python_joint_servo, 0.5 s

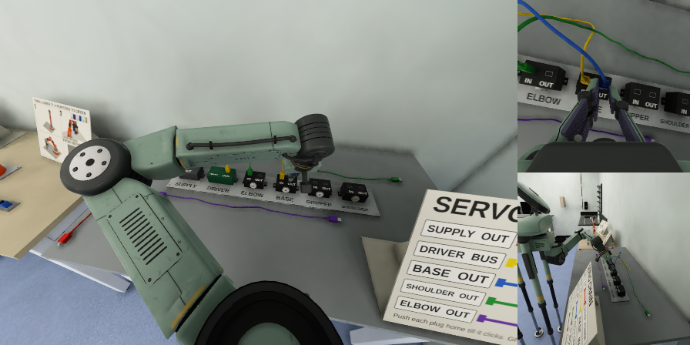R joints -61 104 72 136 -83 -86 -87, 656 -55 100, 50 1 -86, 14 -99 8, 15. Torso joints 618. Base. Camera 237 10 501, 71 9 -70, 12 -99 0
arm.servo_j([-1.067, 1.819, 1.251, 2.369, -1.457, -1.498, -1.521])
arm.gripper.move(0.015)
torso.move(0.618)
base.move(0.000, 0.000, 0.000)

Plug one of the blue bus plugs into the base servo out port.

arm.servo_j([-1.060, 1.818, 1.272, 2.374, -1.432, -1.495, -1.503])
arm.gripper.move(0.006)
